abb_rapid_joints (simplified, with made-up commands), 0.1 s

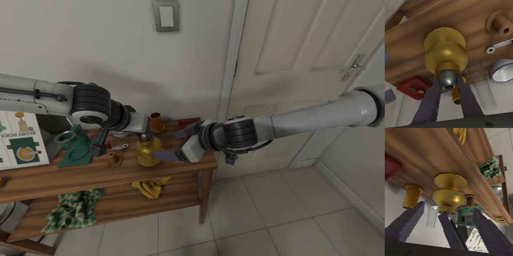R joints 104 33 -115 119 -140 28 -114, 486 55 134, 46 67 -58, -82 57 0, 100. L joints -55 144 50 115 73 -48 75, 549 147 130, 56 -11 -82, 19 98 0, 32. Torso joints 284. Camera 155 -5 482, 76 -5 -65, -6 -100 0
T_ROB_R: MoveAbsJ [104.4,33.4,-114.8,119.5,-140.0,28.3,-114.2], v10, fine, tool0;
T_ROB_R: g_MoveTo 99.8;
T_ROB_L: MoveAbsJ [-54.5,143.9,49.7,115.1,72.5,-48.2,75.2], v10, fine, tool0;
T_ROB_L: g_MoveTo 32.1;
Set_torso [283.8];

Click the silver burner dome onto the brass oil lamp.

T_ROB_R: MoveAbsJ [104.3,33.4,-114.8,119.4,-140.1,28.3,-114.2], v10, fine, tool0;
T_ROB_L: MoveAbsJ [-54.4,143.9,49.8,115.1,72.7,-48.3,75.0], v30, fine, tool0;
T_ROB_L: g_MoveTo 41.2;
